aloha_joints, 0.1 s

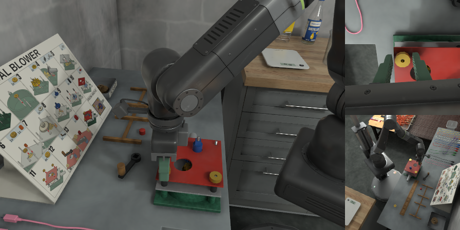R joints -54 37 95 0 48 22, 378 330 103, 0 0 -100, 54 -84 0, 35. Torso joints 472. Base. Camera 145 662 514, 46 -70 -55, -82 -57 3
[-0.948, 0.646, 1.663, -0.006, 0.833, 0.375, 0.32, 0.472, 0.000, 0.000, 0.000]

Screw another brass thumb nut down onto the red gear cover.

[-0.947, 0.646, 1.664, -0.007, 0.831, -0.118, 0.32, 0.472, 0.000, 0.000, 0.000]
